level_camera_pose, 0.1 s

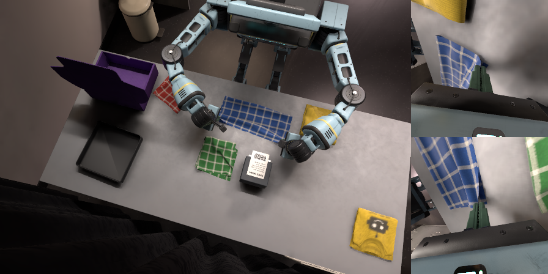R 3 1307 507, 30 89 33, -37 43 -82, 1. L 309 1306 383, -8 89 45, -26 42 -87, 1. Base. Camera 2142, -4 95 30, 100 4 0
R501827377530589533463543418001 L577827346492589545474542413001 B500500500

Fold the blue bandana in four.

R502821378527591531463539416000 L578821347493591541473538411001
